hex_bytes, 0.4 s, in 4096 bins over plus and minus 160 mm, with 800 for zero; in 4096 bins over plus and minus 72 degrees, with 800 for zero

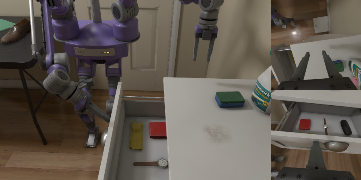R -112 638 696, 70 71 -4, -6 1 -100, 0. L 275 482 898, 0 100 0, 99 0 -11, 45. Camera 797, 0 58 81, 100 1 0

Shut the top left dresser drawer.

B147F4B12800800800FFF801801800800800800704
